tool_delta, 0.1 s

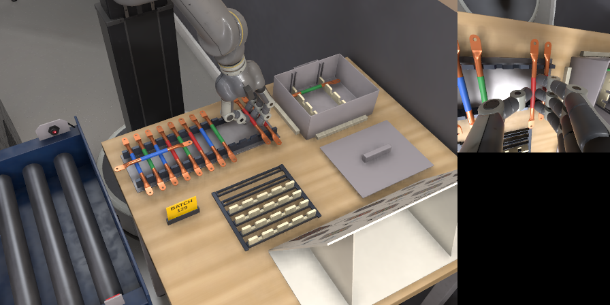R 46 820 846, 23 97 12, 86 -26 43, 4, tips 0 -15 175, 30 12 179, 0 12 178, -30 12 178. Base. Camera 1714, -1 75 66, 100 1 0

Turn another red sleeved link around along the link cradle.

R501499504500500500496t500514494i500491497m500492497r500492497 B500500500
